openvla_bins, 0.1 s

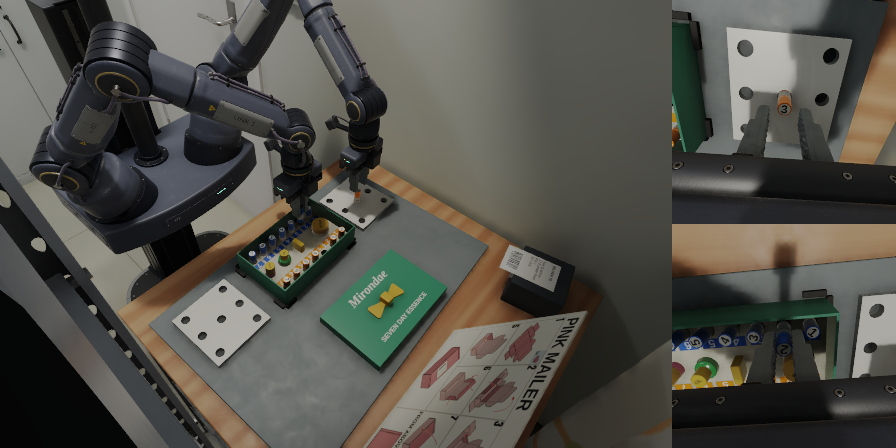R -86 -35 971, -3 67 75, 64 -56 53, 15. L 57 -104 1036, -4 67 74, 63 -56 53, 28. Base. Camera 784, 3 -67 -75

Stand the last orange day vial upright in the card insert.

128 129 129 128 128 128 25 128 131 131 128 128 128 66 128 128 128
